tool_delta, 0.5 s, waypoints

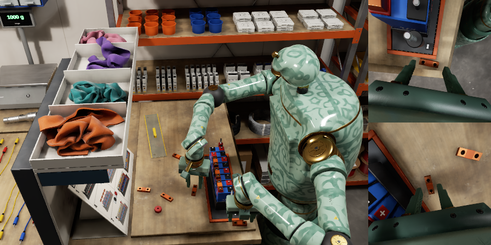R 23 1019 934, 0 100 0, -98 0 19, 34. L 180 1017 773, 1 98 20, 100 -1 -4, 63. Base. Camera 1077, -1 61 79, 100 2 0

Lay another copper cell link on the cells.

R500501527500500500500 L495499527500500500500 B500500500
